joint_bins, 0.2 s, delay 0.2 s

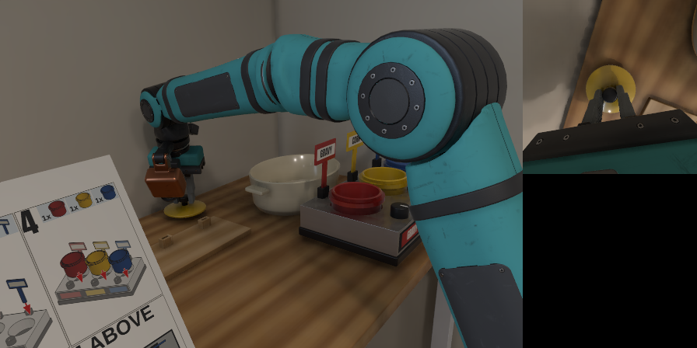R joints 34 22 79 -9 71 -131, 744 -499 43, 3 -20 -98, -98 -17 0, 25. Camera 323 288 380, 27 -91 -31, -96 -27 -4

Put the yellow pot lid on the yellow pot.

130 122 121 128 142 129 29
